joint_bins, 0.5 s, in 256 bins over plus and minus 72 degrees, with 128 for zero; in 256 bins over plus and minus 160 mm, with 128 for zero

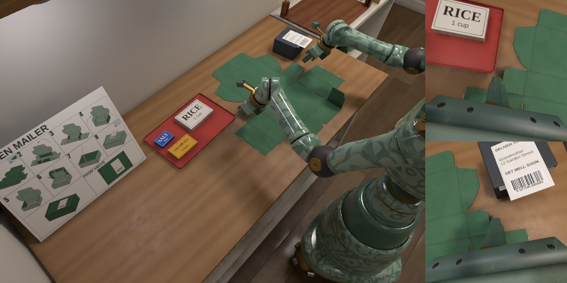R joints 37 11 -25 74 40 -89 47, 604 -193 56, 47 1 -88, 1 -100 -1, 0. L joints 35 14 -24 77 40 -90 47, 599 221 56, 47 1 -88, 2 -100 0, 0. Torso joints 432. Base. Camera 99 878 989, 42 -41 -81, -71 -71 0

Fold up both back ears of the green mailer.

126 128 130 123 133 140 122 1 126 128 130 123 134 140 122 0 128 128 128 128
